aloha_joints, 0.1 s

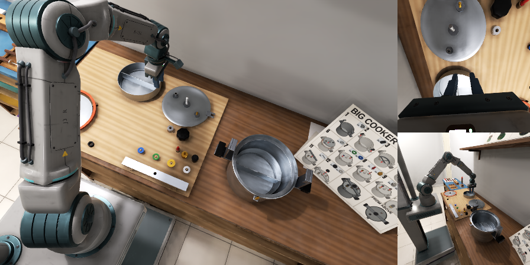R joints -21 43 -25 92 22 51 79, 617 43 919, -1 0 -100, -100 1 1, 28. Torso joints 533. Base. Camera 100 -247 1626, 46 7 -88, 36 -93 11
[-0.373, 0.748, -0.433, 1.599, 0.377, 0.885, 1.377, 0.25, 0.533, 0.000, 0.000, 0.000]

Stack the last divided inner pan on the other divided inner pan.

[-0.434, 0.820, -0.420, 1.498, 0.390, 0.910, 1.469, 0.25, 0.533, 0.000, 0.000, 0.000]
